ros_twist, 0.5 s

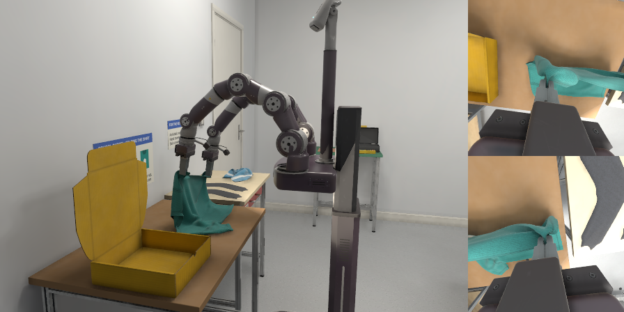R 537 -156 185, 15 1 -99, 0 -100 -1, 5. L 535 155 258, 16 0 -99, 0 -100 0, 4. Base. Camera -119 1541 580, 29 -94 -16, -96 -29 0

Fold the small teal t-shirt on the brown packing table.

right_twist: {linear: {x: 0.079, y: 0.001, z: -0.071}, angular: {x: -0.01, y: -0.07, z: 0.00}}
right_gripper: {position: 0.007}
left_twist: {linear: {x: 0.084, y: 0.003, z: -0.078}, angular: {x: 0.00, y: -0.05, z: 0.01}}
left_gripper: {position: 0.000}
cmd_vel: {linear: {x: 0.000, y: 0.000}, angular: {z: 0.000}}
